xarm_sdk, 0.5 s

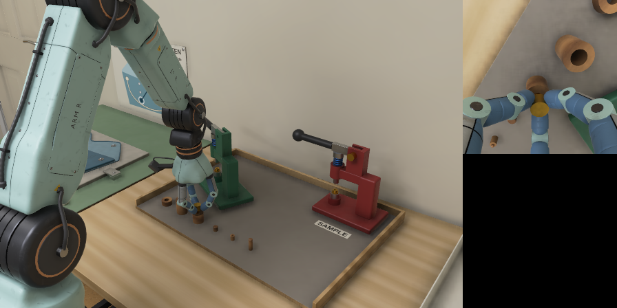R 391 50 55, 9 0 -100, 100 -1 9, 11, tips 0 -15 145, 11 7 146, -11 7 146. Base. Camera -285 -564 653, 71 54 -45, 59 -81 -3
arm.set_servo_cartesian([391.1, 50.5, 55.4, 175.1, 0.1, 89.5])
arm.set_gripper_position(67)
arm.move_thumb(0.0, -14.6, 145.3)
arm.move_index(11.4, 6.8, 146.0)
arm.move_middle(-11.2, 6.6, 145.6)
base.move(0.0, 0.0, 0.0)

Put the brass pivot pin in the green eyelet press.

arm.set_servo_cartesian([390.3, 51.2, 97.4, 175.1, 0.1, 90.5])
arm.set_gripper_position(66)
arm.move_thumb(0.0, 6.0, 133.1)
arm.move_index(-15.9, -9.4, 124.5)
arm.move_middle(14.9, -8.3, 125.3)
base.move(0.0, -0.2, 0.0)
